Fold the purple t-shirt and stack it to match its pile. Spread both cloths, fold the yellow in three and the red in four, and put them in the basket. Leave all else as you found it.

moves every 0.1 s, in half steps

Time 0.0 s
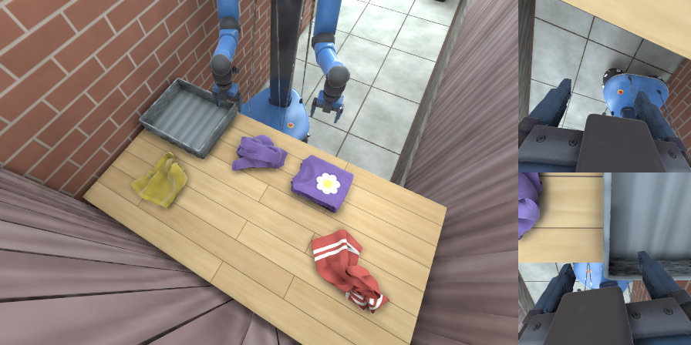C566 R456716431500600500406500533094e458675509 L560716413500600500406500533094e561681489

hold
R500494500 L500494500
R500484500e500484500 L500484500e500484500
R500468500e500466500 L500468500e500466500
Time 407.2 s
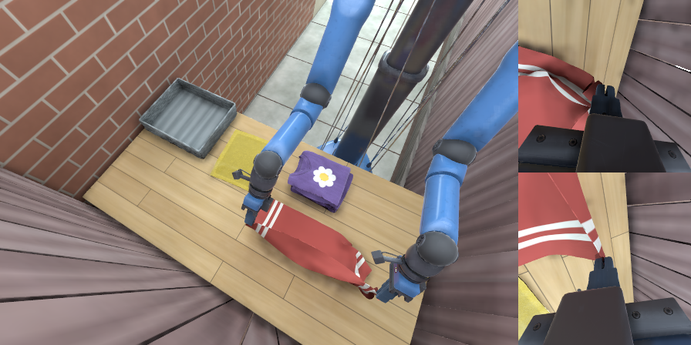C566 R481693293474585454458447427002e538655389 L575693239473584454457446427002e631655334

Re498516496 Le497516495
Re497518495 Le497518495
Re497522495 Le497520495
Re496524493 Le496524493
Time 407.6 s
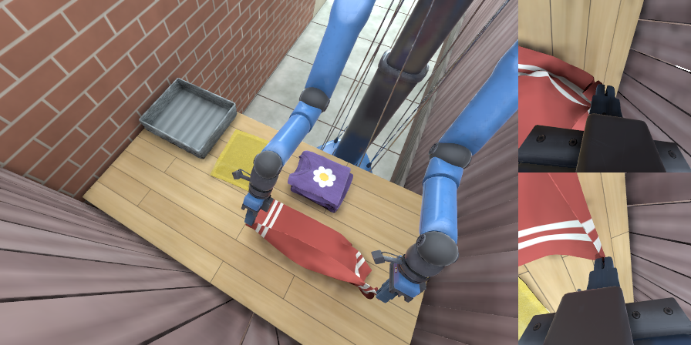C566 R481693293474585454458447427002e537659388 L575693239473584454457446427002e631659333

Re496526493 Le495526491
R500498500e495528491 Le493528492
Re495530491 Le493530490
Re494532489 Le493532490
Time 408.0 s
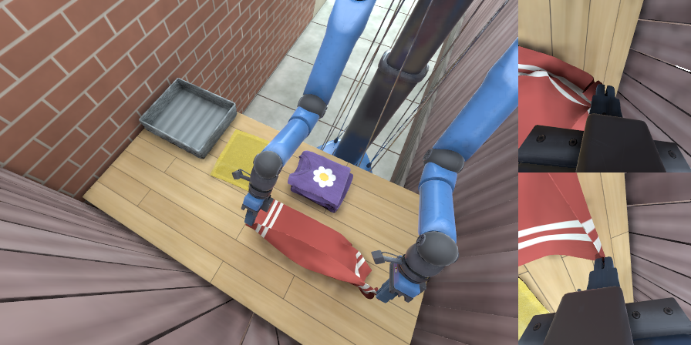C566 R481692293474585453458447427002e536665387 L575692239473584454457446427002e630665332

Re494532489 L500498500502500499500e492532489
Re493532488 Le492532489
Re493532488 Le492532489
Re493532488 Le493532490
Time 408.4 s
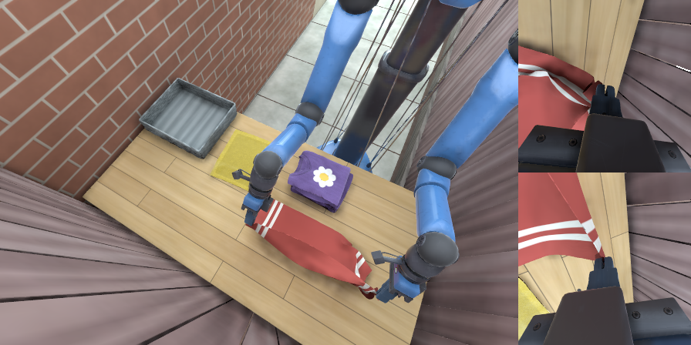C566 R481692293474585453458447427002e535673384 L575692239473585454457447427002e628673329

Re492530486 Le492532489
Re492530486 Le492532489
Re491530487 Le492532489
Re490528485 Le492530489
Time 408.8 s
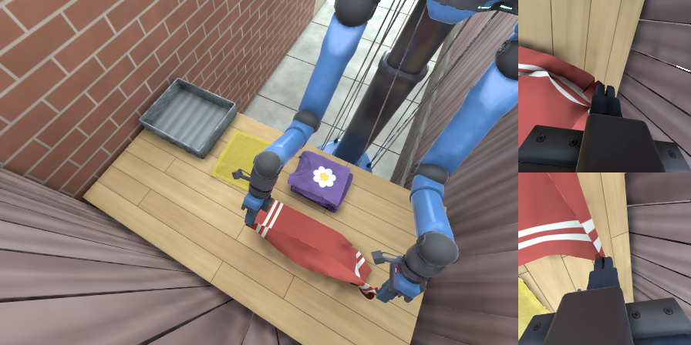C566 R481692293474585453458447427002e533680382 L575692239473585454457447427002e627680327

Re490528485 Le491528487
Re491528484 Le491528487
Re491526484 Le491528487
Re490526485 Le491526487
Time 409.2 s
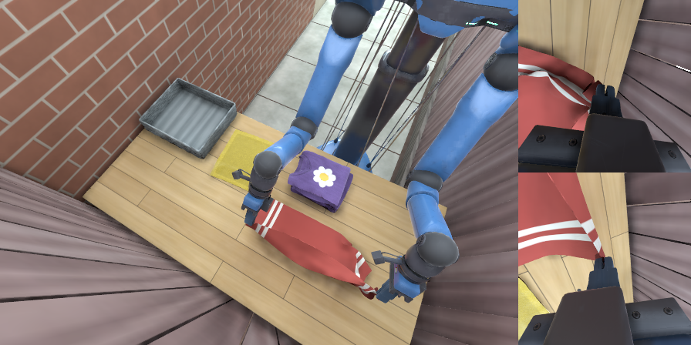C566 R481692293474585453458447427002e531686379 L575692239473585454457447427002e625686323

R500500500e490524485 L501500502e491526487
Re490522485 Le491524487
Re493518488 L500500500e492520489
Re494514489 Le493514492
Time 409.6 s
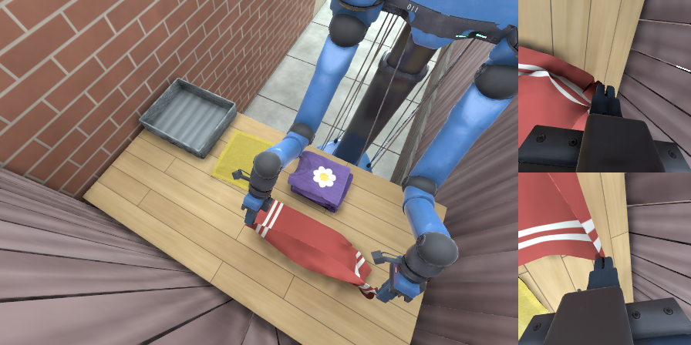C566 R481692293474584453458447427002e530691375 L575692239473585454457447427002e623691320

Re496510493 Le496512493
R501502502
Re498506496 Le498508496
hold
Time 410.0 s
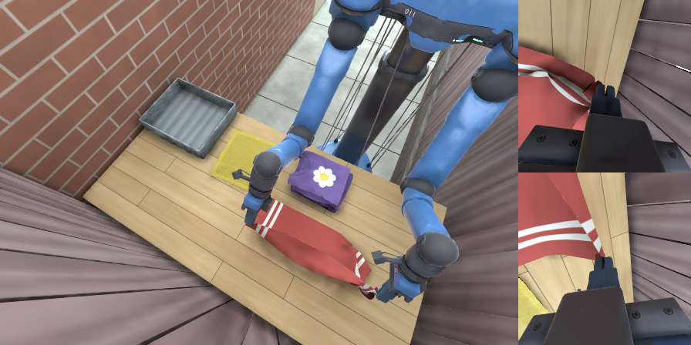C566 R481693294474585454458447427002e529693374 L575693239473585454457447427002e622693319

hold
L500500500
hold
hold
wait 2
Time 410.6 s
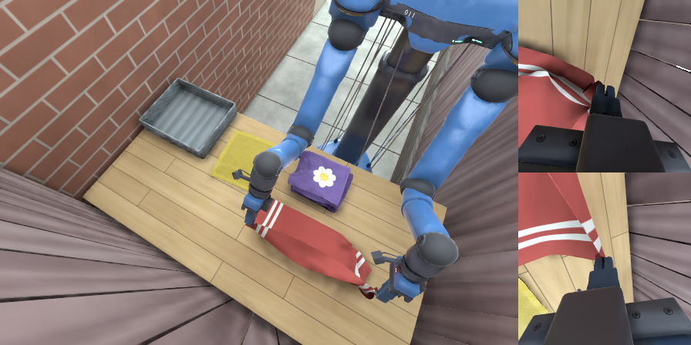C566 R481693293474584453458447427002e529693374 L575693239473585454457447427002e622693319

R499500498 L500502500
R493508492 L496508493
R491516487 L492516486
R491518482502500499500 L490518481
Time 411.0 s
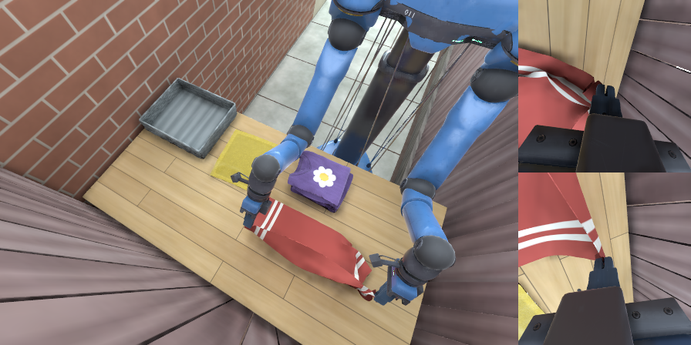C566 R480694292474585454458447427002e529693374 L574694237473585454457447427002e622693319

R490518481 L490518481
R489520483 L489518483
R489520483 L489520483500498500500
R491518482500502500500 L489518483
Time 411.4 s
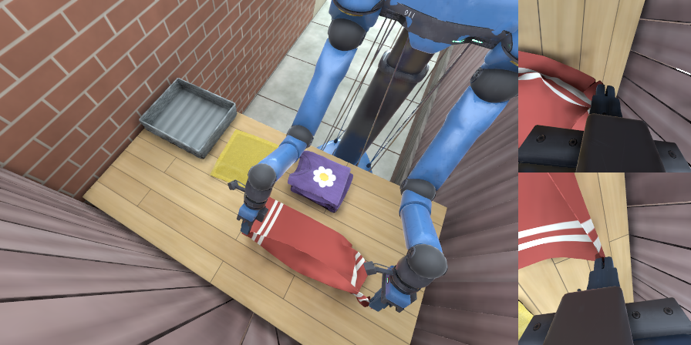C566 R477699287474585454457447426002e528691373 L571699232474585454458447426002e621692318

R491516482 L491518482
R491518482 L491518482502500499500
R489520483502500499500 L491518482
R488518482 L491518482
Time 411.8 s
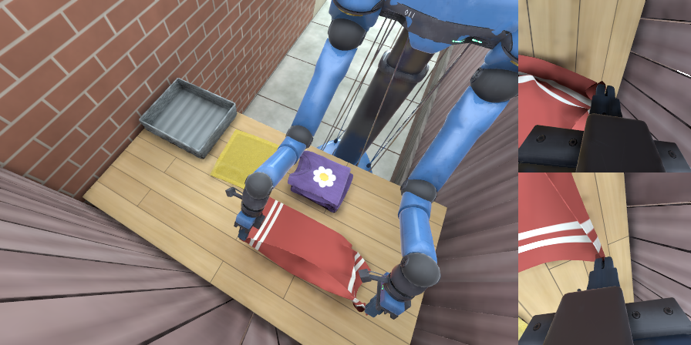C566 R475704283474586455457448426002e527689371 L569704228474586455457448426002e620690316

R488518482 L491520482
R491518482 L491518482
R491518484 L491518482
R491518484 L491518484
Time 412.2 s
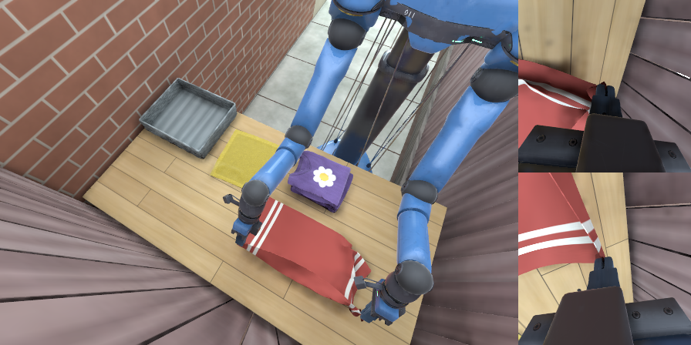C566 R472708279474586455457448426002e526687369 L566708224474585455458448426002e619688315

R491520484 L492520486
R491522484498500501500 L491522487498500501500
R491522484 L490522485
R492522486498500501500 L491522484
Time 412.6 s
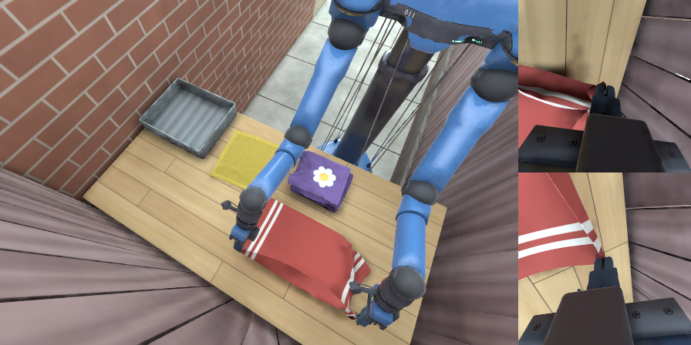C566 R470713275474585455457448426002e525685368 L564713221474585455458447426002e619686314

R492522486 L491520484498500501500
R491520484498500501500 L492522486
R490520485 L492522486498500501500
R491522487498500501500 L492520486
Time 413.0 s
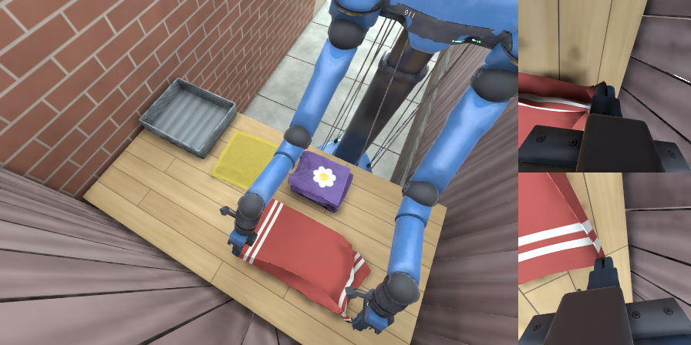C566 R468718272473585454457447427002e524683367 L562718218473585454458447427002e618685312

R492522486 L491520484498500501500
R491520484498500501500 L491520484
R491520484 L492522486498500501500
R492522486496500502500 L492522486496500502500
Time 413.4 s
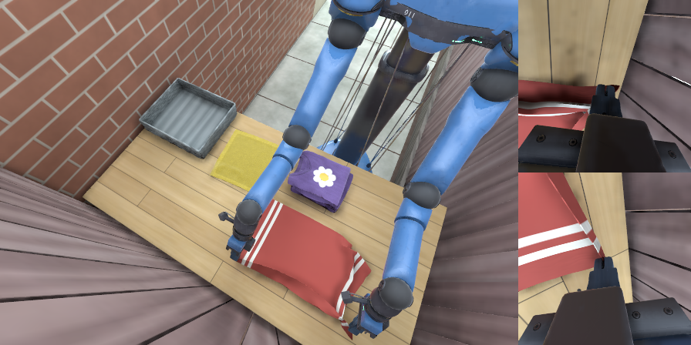C566 R466723269473584453457446428002e523680365 L560723214473584453458445427002e617682311

R493522488 L491522487495500503500
R493522488496500502500 L491522487
R492522486495500503500 L492522486496500502500
R492524486495500503500 L492522486495500503500
